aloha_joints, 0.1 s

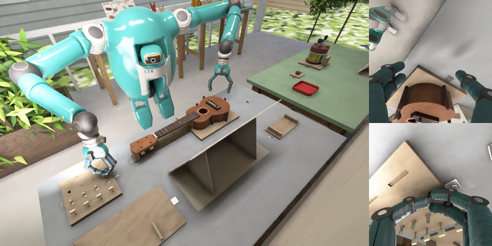R joints 57 78 -66 97 69 -63 -22, 492 -433 17, 24 -13 -96, 50 87 1, 0, tips 0 -10 130, 12 9 131, -12 4 129. L joints 57 98 -72 134 -102 47 94, 332 306 59, 18 -21 -96, 76 64 0, 89, tips 0 54 145, 12 -53 147, -12 -53 147. Torso joints 479. Base. Camera 1004 -347 646, -63 37 -68, 54 84 -3
[1.001, 1.709, -1.263, 2.330, -1.784, 0.828, 1.645, 0.71, 0.000, 0.054, 0.145, 0.012, -0.053, 0.147, -0.012, -0.053, 0.147, 1.000, 1.369, -1.144, 1.684, 1.197, -1.097, -0.383, 0.00, 0.000, -0.010, 0.130, 0.012, 0.009, 0.131, -0.012, 0.004, 0.129, 0.479, 0.000, 0.000, 0.000]

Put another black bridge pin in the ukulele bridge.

[1.001, 1.709, -1.263, 2.330, -1.784, 0.828, 1.645, 0.71, 0.000, 0.054, 0.145, 0.012, -0.053, 0.147, -0.012, -0.053, 0.147, 1.009, 1.380, -1.137, 1.695, 1.209, -1.111, -0.386, 0.00, 0.000, -0.009, 0.128, 0.012, 0.005, 0.129, -0.012, 0.005, 0.130, 0.479, 0.000, 0.000, 0.000]
